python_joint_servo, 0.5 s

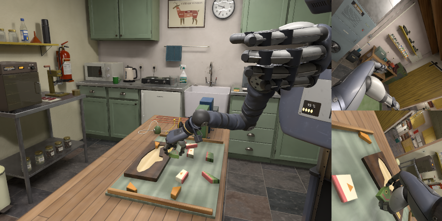R joints -33 29 25 133 2 -83 27, 294 -487 907, -18 -30 -94, 85 -53 1, 28, tips 15 17 124, 15 75 125, 7 45 63, -10 43 56, -22 42 51. L joints 57 14 -32 128 -2 -95 129, 572 79 1371, 77 -63 -1, -63 -77 12, 96, tips 15 12 123, 21 -106 124, 4 -106 125, -13 -107 122, -28 -104 102. Torso joints 774. Base. Camera 826 288 1358, -51 -82 -26, -85 53 1
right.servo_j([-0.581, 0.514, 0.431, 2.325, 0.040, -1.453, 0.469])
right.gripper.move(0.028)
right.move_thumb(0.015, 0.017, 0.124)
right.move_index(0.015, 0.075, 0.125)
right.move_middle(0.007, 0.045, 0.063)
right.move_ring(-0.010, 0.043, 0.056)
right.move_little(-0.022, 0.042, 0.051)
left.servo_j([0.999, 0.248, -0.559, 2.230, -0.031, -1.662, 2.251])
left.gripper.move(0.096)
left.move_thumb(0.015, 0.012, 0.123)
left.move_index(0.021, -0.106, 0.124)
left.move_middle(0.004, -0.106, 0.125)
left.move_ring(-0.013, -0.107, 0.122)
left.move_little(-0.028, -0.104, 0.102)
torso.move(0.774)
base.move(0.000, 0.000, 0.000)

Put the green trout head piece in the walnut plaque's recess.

right.servo_j([-0.629, 0.684, 0.482, 2.212, 0.335, -1.158, 0.221])
right.gripper.move(0.013)
right.move_thumb(0.015, 0.028, 0.122)
right.move_index(0.016, 0.064, 0.123)
right.move_ring(-0.010, 0.044, 0.056)
